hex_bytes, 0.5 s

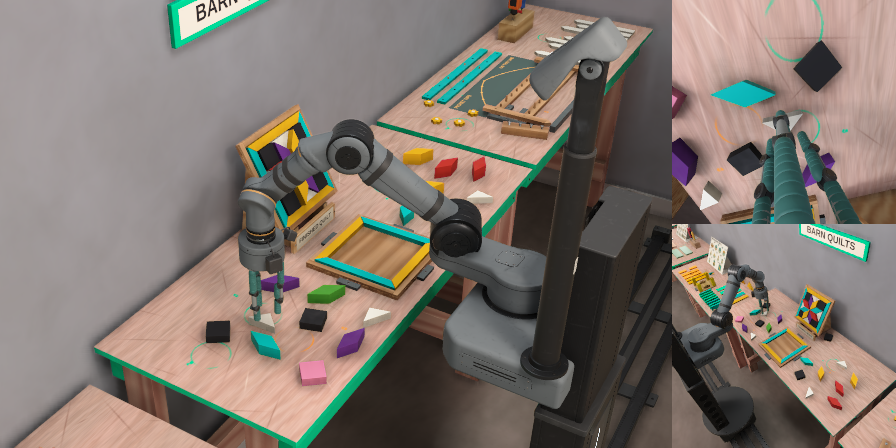R -164 1324 1643, 0 100 0, -100 0 0, 44. Base. Camera 1377, 0 55 83, 100 0 0

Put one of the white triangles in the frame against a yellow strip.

7F38058977FF7FF81BA83800800800
